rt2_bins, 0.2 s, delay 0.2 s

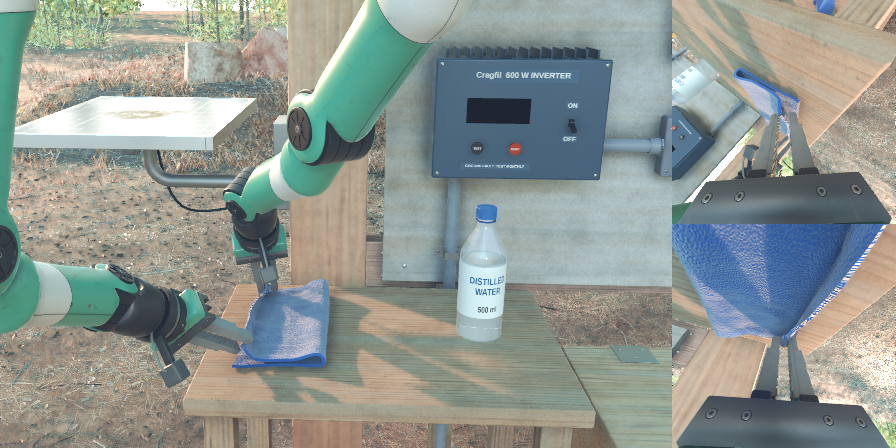R 480 20 26, 59 -3 -80, -12 98 -13, 11. L 250 43 33, 65 -53 -54, 6 74 -66, 13. Base. Camera -689 -80 491, 96 -1 -29, -1 -100 1

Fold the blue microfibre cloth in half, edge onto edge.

0 128 130 133 130 128 133 193 129 131 137 134 125 123 190 128 128 128
